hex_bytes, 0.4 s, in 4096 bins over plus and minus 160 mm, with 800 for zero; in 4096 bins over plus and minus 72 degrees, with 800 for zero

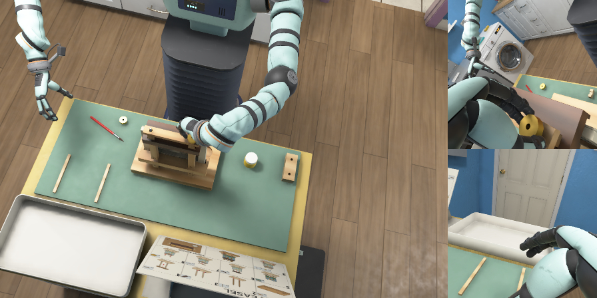R -397 1092 602, 54 79 -31, -35 -13 -93, 79, tips 13 -7 104, 20 85 105, 5 85 105. L 0 989 468, 0 100 0, 79 0 -62, 23, tips 14 -19 104, 20 -55 106, 5 -55 106. Base. Camera 1312, 8 91 40, 100 -9 0

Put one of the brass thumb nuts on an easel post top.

80F7FA8018008008000288008008008008008008008008008068057FF8028042DC89E7FF840801802799800800796802800800800
